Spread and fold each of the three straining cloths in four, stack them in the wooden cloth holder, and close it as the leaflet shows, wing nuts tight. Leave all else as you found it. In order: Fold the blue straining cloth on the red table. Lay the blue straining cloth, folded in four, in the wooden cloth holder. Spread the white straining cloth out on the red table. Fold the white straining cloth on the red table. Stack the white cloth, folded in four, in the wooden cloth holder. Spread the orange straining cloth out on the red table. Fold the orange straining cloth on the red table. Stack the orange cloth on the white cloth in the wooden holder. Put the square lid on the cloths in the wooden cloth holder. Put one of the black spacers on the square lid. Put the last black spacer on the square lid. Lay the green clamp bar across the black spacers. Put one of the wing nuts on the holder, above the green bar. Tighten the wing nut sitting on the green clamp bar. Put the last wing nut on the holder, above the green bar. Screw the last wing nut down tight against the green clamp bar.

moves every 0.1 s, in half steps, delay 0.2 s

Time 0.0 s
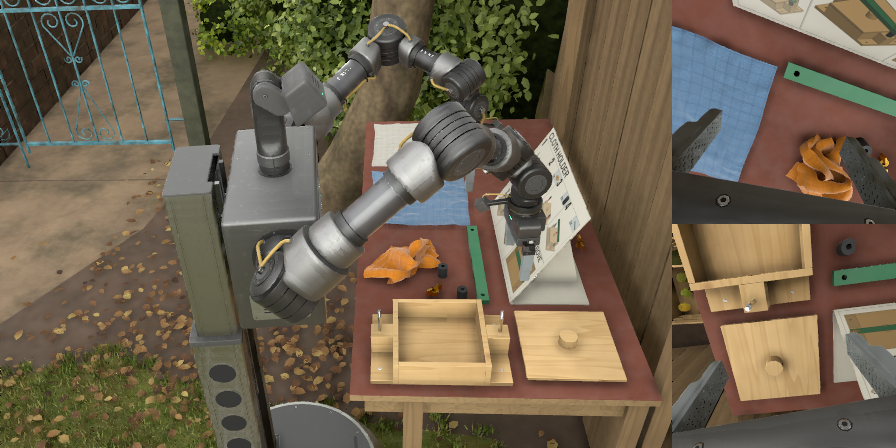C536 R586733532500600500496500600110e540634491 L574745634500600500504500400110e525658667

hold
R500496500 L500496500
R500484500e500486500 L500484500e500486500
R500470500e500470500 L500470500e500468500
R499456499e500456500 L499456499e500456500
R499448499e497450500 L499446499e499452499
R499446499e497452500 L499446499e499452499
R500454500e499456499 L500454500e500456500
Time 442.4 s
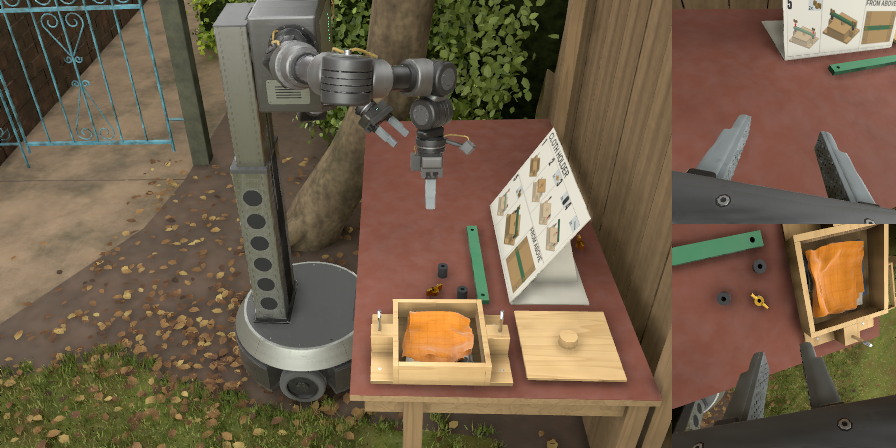C536 R544723574498596473494473404031e498637562 L537751702570553453444500417061e466756775

R500460500e500460500 L500460500e501458501
R500462500e500460500 L500460500e503458503
R500462500e500460500 L500462500e504458507
R500470500e503464500 L499470501e512458520
Re501478499 L499484501e509474517
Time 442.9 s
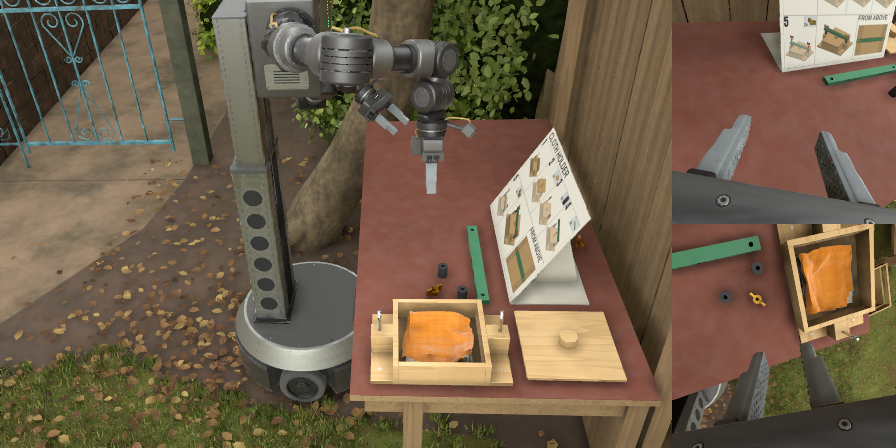C536 R544712574498596473494473404031e499626562 L537740702570553453444500417061e466745775

R499496501
R499500501
hold
hold
hold
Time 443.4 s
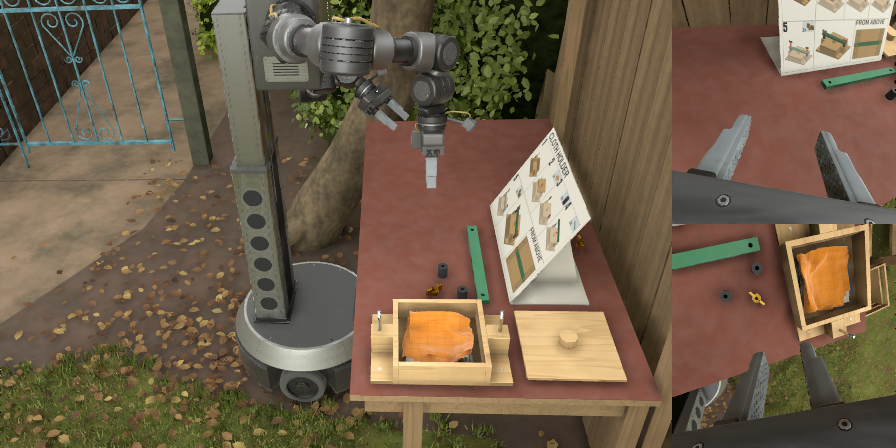C536 R544710574498596473494473404031e499621562 L537738702570553453444500417061e467739778

B500500499
B500500494
B500500487
B500500478
R497500497 B500500469
B500500461
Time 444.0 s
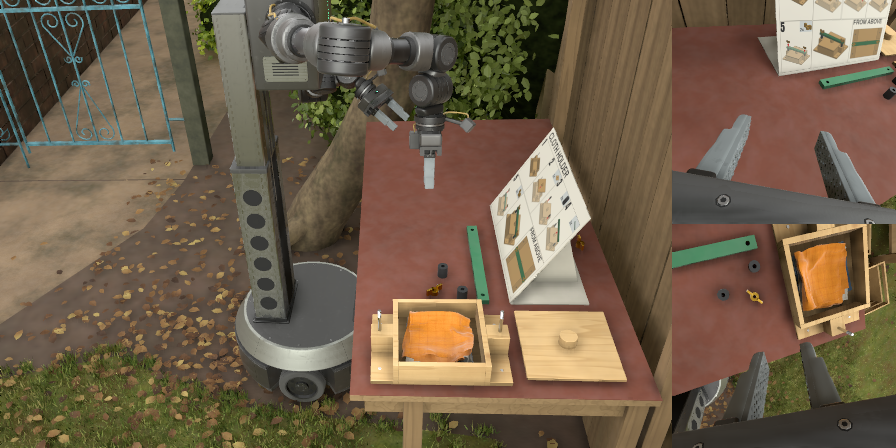C536 R542709573498596473492473404031e497621561 L537737701569553452443500418061e468740778

L500500497 B500500455
B500500449
B500500442
R497498500500502500500 B500500436
B500500431
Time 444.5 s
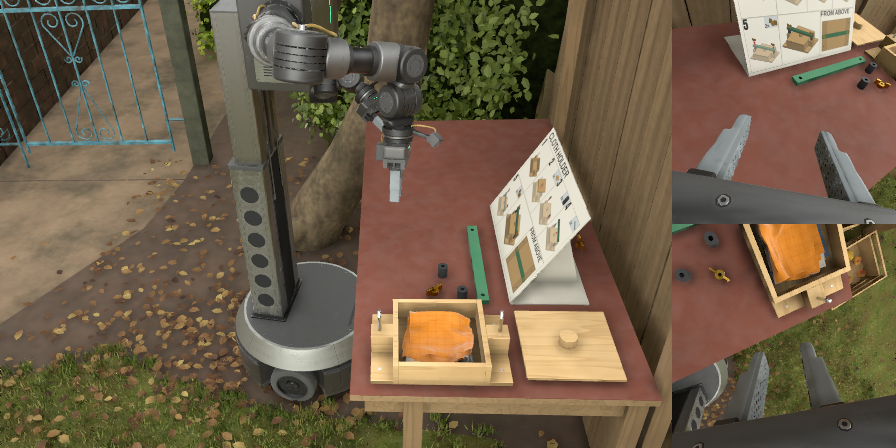C536 R520710561494596474478473406031e473621556 L535738688561553442431500427061e478740774

B500500427
B500500423
R500500500 B500500419
B500500418
B500500416
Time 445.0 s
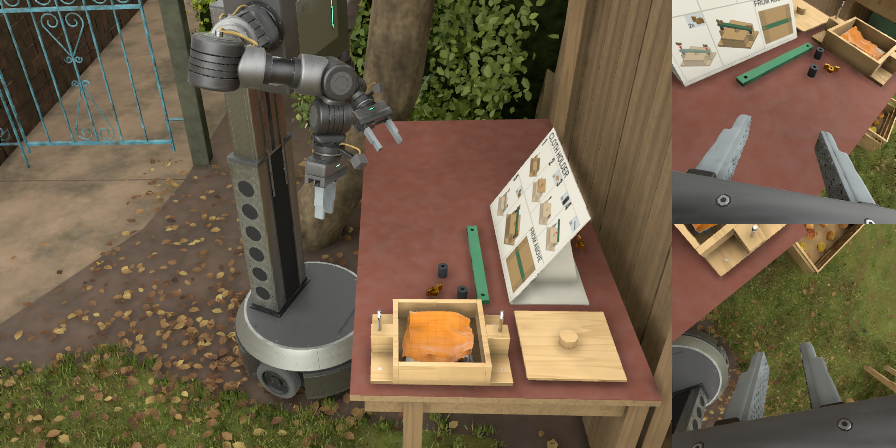C536 R478709548487596477454473415031e432621556 L525738667544553428415500448061e493740765

R499498501 B500500415
B500500415
B500500416
B500500417
B500500420
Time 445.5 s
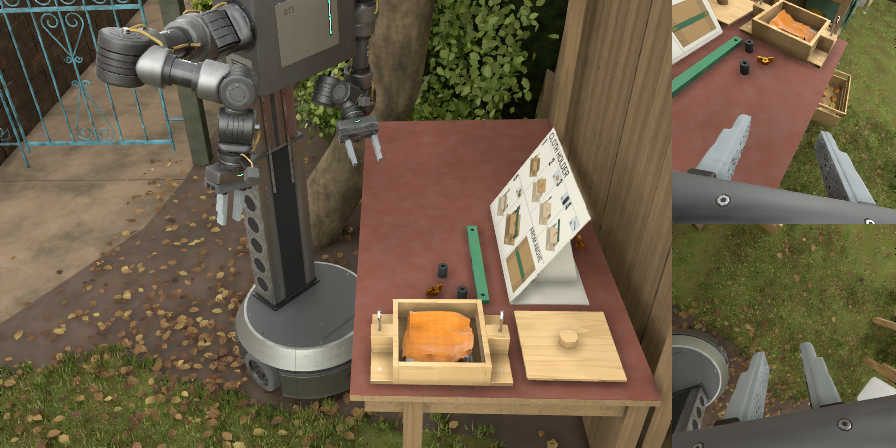C536 R426709548481596482430473433031e385621569 L508738647520553418403500476061e507740750

B500500424
B500500428
B500500433
B500500437
R503500500 B500500444
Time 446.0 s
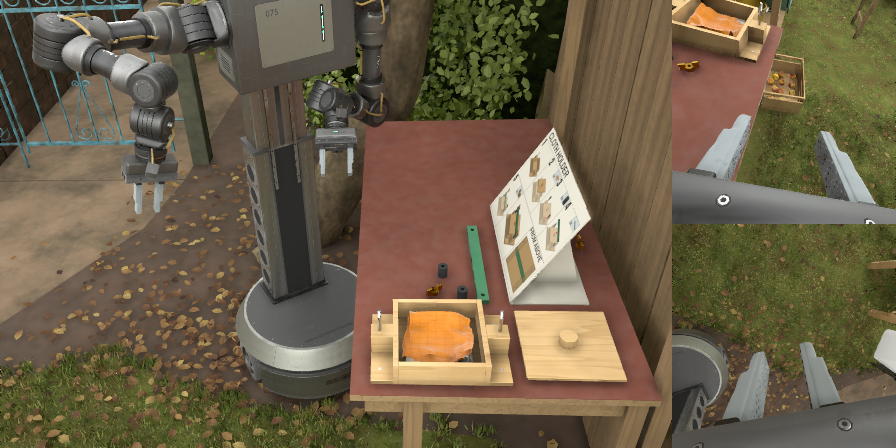C536 R379709562476596488414474456031e346621594 L486738633496553416400500505061e515740732

B500500450
B500500457
B500500464
B500500472
B500500480
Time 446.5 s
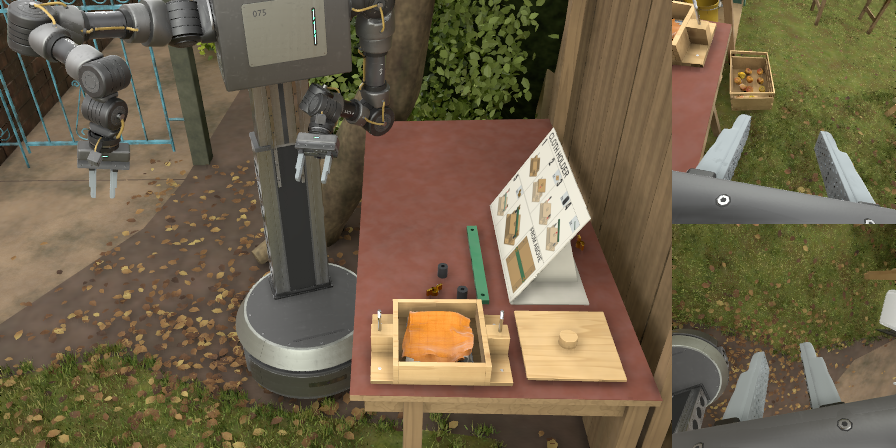C536 R350709580474596493407473475031e324621618 L469737628479553418403500525061e518740719

R504500498 L503500500 B500500488
R504500498500498500500
R503498497
R501498499500500500500
L501498501
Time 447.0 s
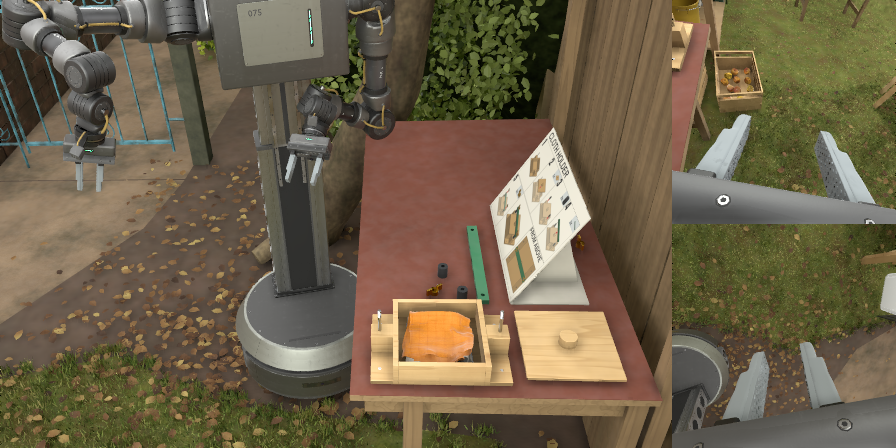C536 R342710587474596495406474480031e319621626 L464738627473553420405500532061e518740714

hold
hold
hold
hold
B503500500
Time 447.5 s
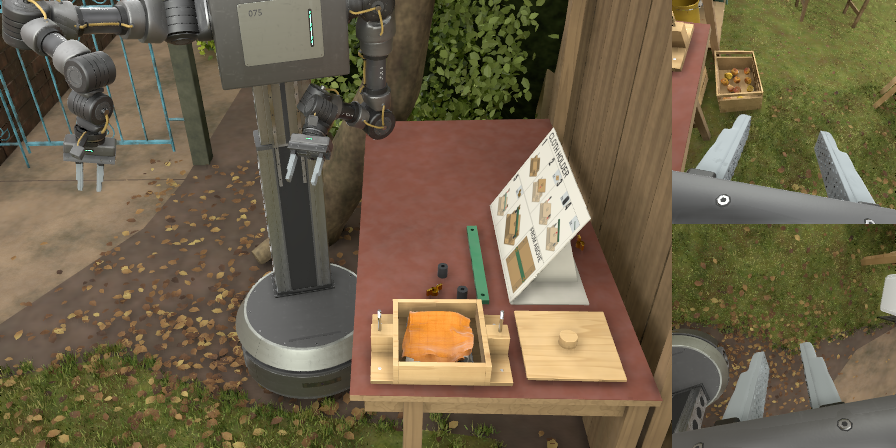C536 R342709586474596495406474480031e319621626 L464737627473553420405500532061e518740715

B511500500
B522500499
B533500499
B543500499
B551500499
